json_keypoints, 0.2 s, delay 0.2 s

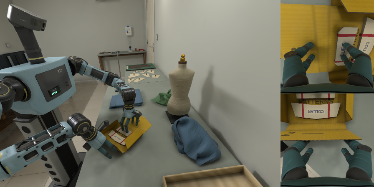R 405 -156 55, 16 31 -94, 88 -48 -1, 79, tips 19 -48 131, 19 48 131, -19 48 131, -19 -48 131. L 475 50 19, -4 -7 -100, -47 -88 8, 73, tips 18 47 131, 19 -42 131, -19 -43 131, -19 46 131. Base. Camera 676 -552 564, -18 87 -45, 98 17 -6
{"right": {"points": [385.6, -193.8, 167.0, 361.2, -132.9, 54.9, 448.5, -180.1, 54.2], "thumb": [18.5, -47.8, 131.1], "index": [18.6, 47.8, 131.3], "middle": [-18.6, 47.8, 130.8], "ring": [-18.6, -47.9, 130.8]}, "left": {"points": [479.3, 59.3, 138.9, 453.3, 9.5, 23.1, 496.8, 91.1, 15.4], "thumb": [18.5, 46.7, 130.7], "index": [18.6, -42.3, 131.2], "middle": [-18.6, -42.8, 131.1], "ring": [-18.6, 46.3, 130.5]}, "base": [0.0, 0.0, 0.000]}

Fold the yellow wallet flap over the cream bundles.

{"right": {"points": [421.3, -125.3, 180.5, 386.8, -84.4, 62.1, 474.3, -131.9, 62.1], "thumb": [18.6, -47.6, 131.0], "index": [18.6, 47.9, 130.5], "middle": [-18.6, 48.1, 130.7], "ring": [-18.6, -48.6, 130.8]}, "left": {"points": [479.1, 59.2, 129.5, 452.0, 8.8, 13.3, 497.5, 94.5, 6.3], "thumb": [18.5, 47.1, 131.0], "index": [18.6, -46.6, 131.3], "middle": [-18.6, -46.5, 131.1], "ring": [-18.6, 45.8, 131.8]}, "base": [0.0, -0.1, 0.000]}
